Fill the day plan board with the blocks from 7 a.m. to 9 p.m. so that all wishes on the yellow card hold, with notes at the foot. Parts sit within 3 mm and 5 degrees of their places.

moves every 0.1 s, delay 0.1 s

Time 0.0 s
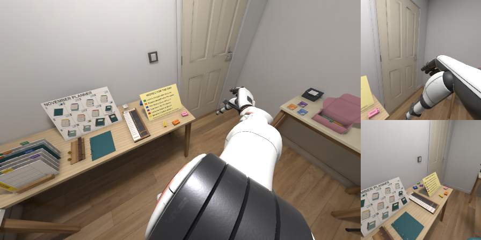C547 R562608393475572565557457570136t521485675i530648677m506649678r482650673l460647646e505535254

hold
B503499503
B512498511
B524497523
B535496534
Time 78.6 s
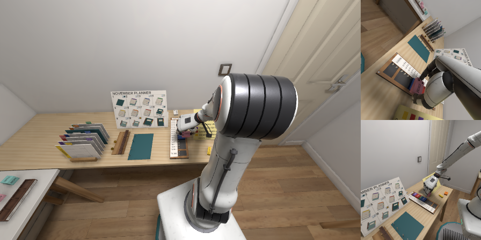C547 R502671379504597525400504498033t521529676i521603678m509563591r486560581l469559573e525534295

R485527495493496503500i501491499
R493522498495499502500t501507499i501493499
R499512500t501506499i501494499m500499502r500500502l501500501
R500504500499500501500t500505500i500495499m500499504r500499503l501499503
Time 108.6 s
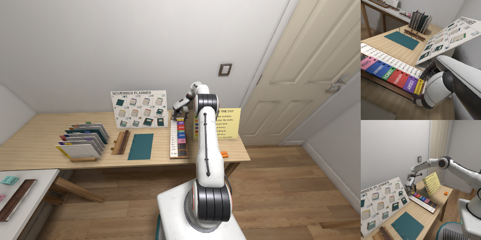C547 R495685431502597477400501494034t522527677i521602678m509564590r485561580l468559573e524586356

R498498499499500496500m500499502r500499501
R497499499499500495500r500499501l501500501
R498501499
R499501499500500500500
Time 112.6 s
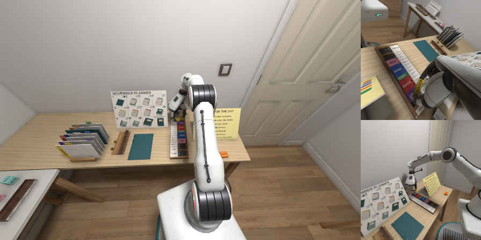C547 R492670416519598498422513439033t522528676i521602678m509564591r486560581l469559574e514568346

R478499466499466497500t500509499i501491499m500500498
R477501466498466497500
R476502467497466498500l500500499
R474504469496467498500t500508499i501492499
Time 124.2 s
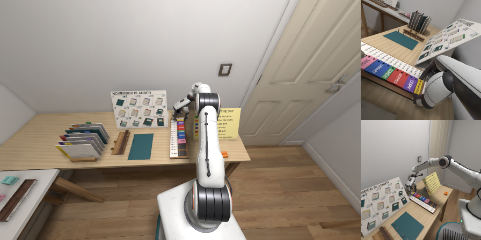C547 R495686431499598480400499496035t521527677i521604679m509563590r486561580l468559572e525584355

R499493500503500500500t500498500i501502500
R498484502504500501500t500497500i500503500
R496478509508499501500t500492500i500509500m500499506r500500504l501498504
R492479520513498501500t500494500m500499508r500499506
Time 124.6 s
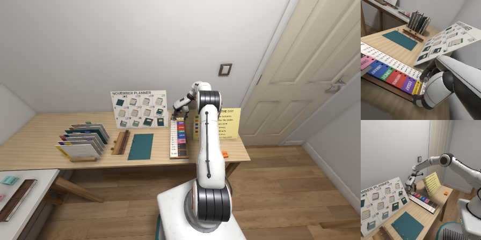C547 R494680433499599487400498495041t521523677i521608679m509563590r486561580l469559573e525579353

R487485531517497501500i500505499m500499508r500495507l501497508
R484493537519496501500m500500509r500497507l500499505
R484500536519496501500m500499508r499501505l500500504
R486504534517497501500r500501505l501500502
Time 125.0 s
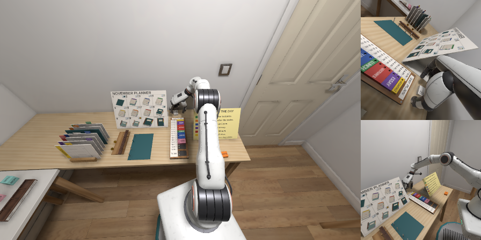C547 R488677449497599512401498489047t521519677i521613678m509562603r486558590l469556581e523578353

R490508525513498500500r500500503l501500502
R493512516509498500500m500500501l501500502
R496511508505499500500r500499502l500500502
hold
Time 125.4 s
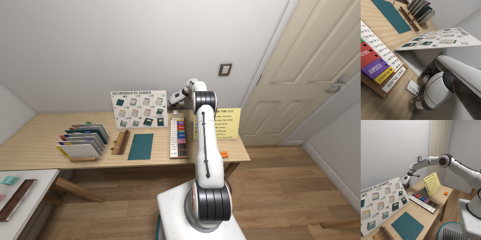C547 R484681458497597525401500486047t521519677i521613678m509561605r486557593l469556583e521582355

Rl501499501
R501499499501500500500l501499501
hold
hold
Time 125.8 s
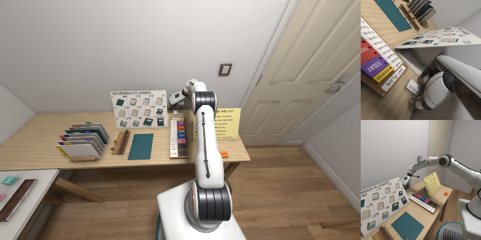C547 R485681458497597526401500486047t521519677i521613678m509562605r486557594l470555584e521582355

hold
R500504498t500503500i500497500
R500510498t500509500i500492500
R500512498501500501500t500512500i500488500
R500510499t500512500i500489500
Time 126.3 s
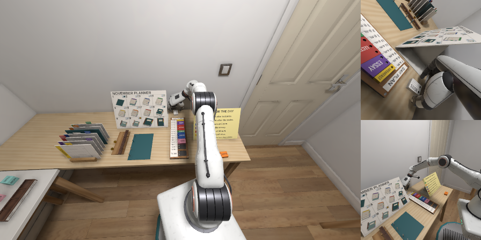C547 R484685458496597526401500486035t521527677i521606678m509561605r486557594l470555585e521583355

R500507499t500510500i500489500
R500506499t500505500i500494500
R500504499t501508498i501491498m500500499r500500498l500500499
R500502499t500501500i500499500m499500501r500501500l500500501
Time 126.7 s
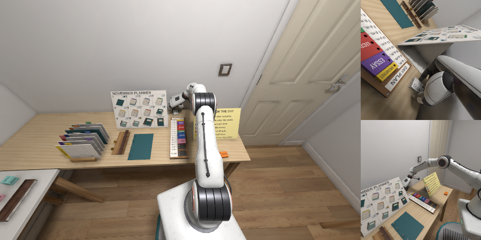C547 R484688458496596526401499486020t521537676i522596677m509561605r486557594l470555584e521584356

Rt500499500i500501500
R500500499t501514497i502487497m500500498r500500498l500501498
Rt503530491i504471491m500499495r500500496l501500496
Rt504538486i506463486r500500496l501501496
Rt504537487i505465487m500500495r500500496l501501496
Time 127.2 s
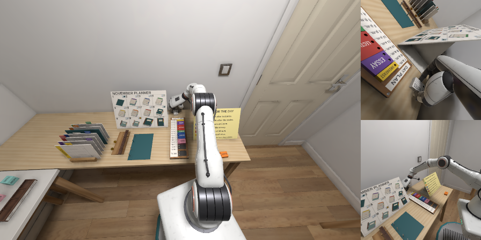C547 R484689458496596526401499486016t522539676i522593677m509561602r486557591l470556582e521585356

Rt503535488m500500495r500500496l501501496
R500497498t504534488r500500496
R501486498t504533489i505468489m500500496r500501496l500501497
R503473497t503530491i505471491m500500496r499501496l500501497
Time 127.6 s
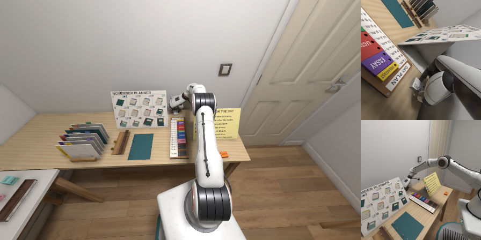C547 R484688458496596526401499486016t521540676i521593677m509561596r486557586l470557578e521583355

R507460492500497500500t503527492i504474492m500500496r499501496l500501497
R511452487500494500500t503525493i504475493m500501496r499501496l500501497
R514446480500490500500t502522494i503478493
R516446472499486500500t502520494i503479494m500502498r500502498l500501498
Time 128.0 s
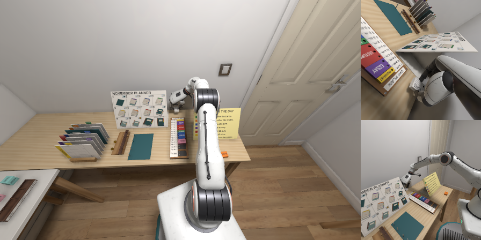C547 R488670454494596527402500480017t521540676i522594678m509561591r486558581l469559574e523572349

R518450465498483500500t502519495i502481494m500502498
R519456460498482500500r500502499
R518461453498480499500
R517468448497479499500t503520495i503480495
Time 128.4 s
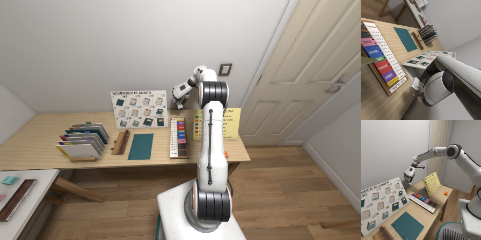C547 R495649439488596526410500457018t521539676i522593677m509564589r486560580l469559572e526560339

R516475444497478499500t503521494i503480494
R515482441497478499500
R512490439497478499500
R510497438497477499500
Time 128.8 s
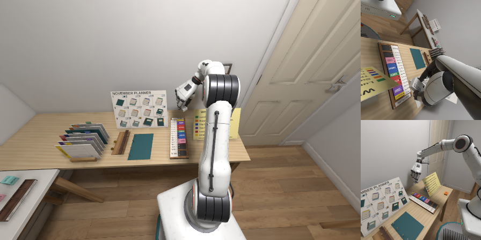C547 R502640414482596521428502430018t522539676i522593677m509564589r486560580l469559572e526548326

R507505440497477500500
R505512440497478499500t502521494
R502520441497478499500
R500525444497479499500
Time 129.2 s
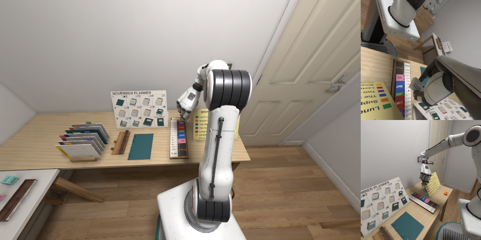C547 R505643389478597514455502411018t522539676i522593677m509564589r486560580l469559572e524541315

R498531448498480499500i503479494
R496536452498480499500
R494542457498481499500
R492546462498483499500
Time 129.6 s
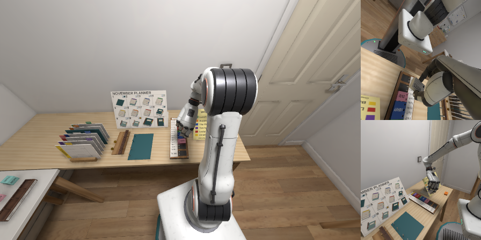C547 R504658367476597505483501401018t522539676i522593677m509564589r486560580l469559572e521539310

R493544472499487499500
R494539481500490500500
R496531489
R498523494500498500500
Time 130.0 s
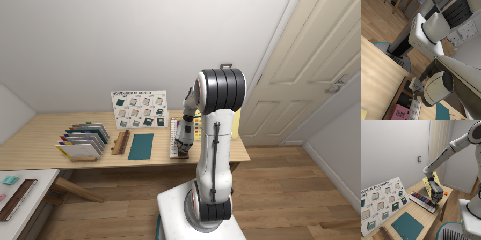C547 R501677356476597500502501400018t522539676i522593677m509564589r486560580l469559572e518542316

R500512497
hold
hold
hold
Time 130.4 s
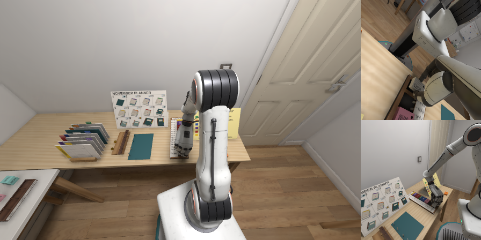C547 R500682355476597500503500400018t522539676i522593677m509564589r486560580l469559572e518543318

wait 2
R500500500
R501500500
hold
Rt501521494i503480494
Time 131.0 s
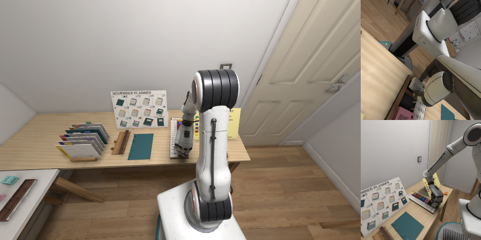C547 R500682355476597500502501400018t522539676i522593677m509564589r486560580l469559572e518543318

hold
hold
R499502499500499500500
R498504500500498501500
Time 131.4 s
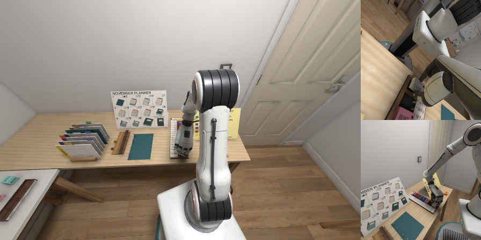C547 R500682355476597500503501400018t521539676i522593677m509564589r486560580l469559572e517543319

R498504500500498500500
R499504500
R500505499
R500505499
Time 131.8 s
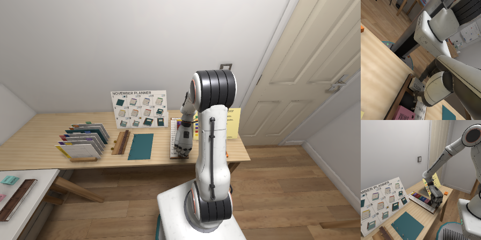C547 R500684355476597499505500400018t521539676i522593677m509564589r486560580l469559572e517544320

R499505499t502522494i503479493
R500502499500500501500
R501501499
R501501499500500502500t502524493i503477493
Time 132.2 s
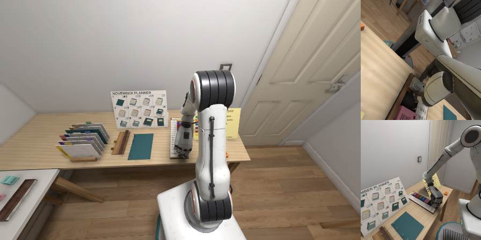C547 R500686355475597499505500400018t521539676i522593677m509564589r486560580l469559572e517545321

Rt502525493i503476493
Ri503475492
hold
hold
